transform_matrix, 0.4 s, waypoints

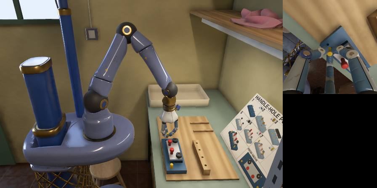R 402 29 80, 1 0 -100, 30 -95 0, 8, tips 0 -12 146, 10 6 146, -11 6 146. Base. Camera 229 -823 744, 4 89 -45, 100 -5 -1
matrix: 0.954 0.298 0.013 0.402 0.298 -0.954 0.002 0.029 0.013 0.002 -1.000 0.080; gripper: 0.008; thumb: 0.000 -0.012 0.146; index: 0.010 0.006 0.146; middle: -0.011 0.006 0.146
base: 0.000 0.000 0.000

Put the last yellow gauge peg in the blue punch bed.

matrix: 0.956 0.292 0.007 0.396 0.292 -0.956 0.007 0.036 0.009 -0.005 -1.000 0.063; gripper: 0.000; thumb: 0.000 0.001 0.140; index: -0.006 -0.005 0.136; middle: 0.005 -0.003 0.136
